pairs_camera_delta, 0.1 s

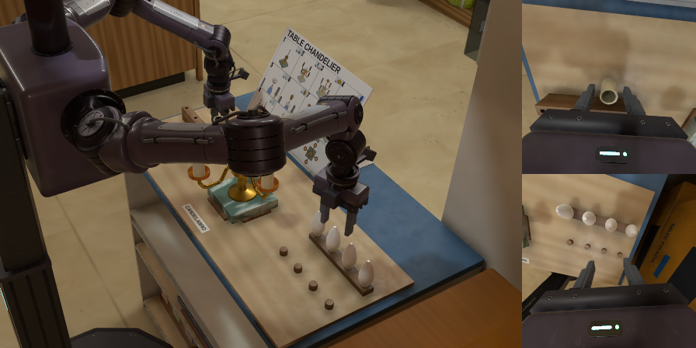R 165 108 1495, -2 78 63, 77 41 -49, 52. L -124 -149 2056, -2 78 63, 51 55 -67, 52. Base. Camera 2022, 1 -78 -62

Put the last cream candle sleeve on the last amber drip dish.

R: position x=+0 y=+0 z=+0 | L: position x=-1 y=+6 z=+4 rotation rx=+0.1 ry=+0.1 rz=+0.0 | base forward=+0 left=+0 turn_left=+0.0
